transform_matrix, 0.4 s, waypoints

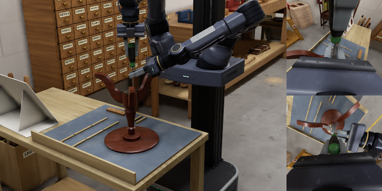R 542 24 421, -1 -1 -100, -59 81 0, 29. L 542 22 327, 42 -80 -42, -89 -47 0, 16. Base. Camera 1725 1027 848, -72 -58 -37, -62 79 -3
right matrix: -0.809 -0.587 -0.007 0.542 -0.587 0.809 -0.010 0.024 0.011 -0.004 -1.000 0.421; gripper: 0.029
left matrix: 0.198 -0.885 0.421 0.542 -0.373 -0.465 -0.803 0.022 0.906 0.002 -0.423 0.327; gripper: 0.016
base: 0.000 0.000 0.000

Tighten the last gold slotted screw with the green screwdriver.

right matrix: -0.840 -0.542 -0.002 0.542 -0.542 0.840 -0.006 0.024 0.005 -0.004 -1.000 0.419; gripper: 0.041
left matrix: 0.196 -0.885 0.422 0.542 -0.376 -0.465 -0.802 0.022 0.906 -0.002 -0.423 0.327; gripper: 0.000
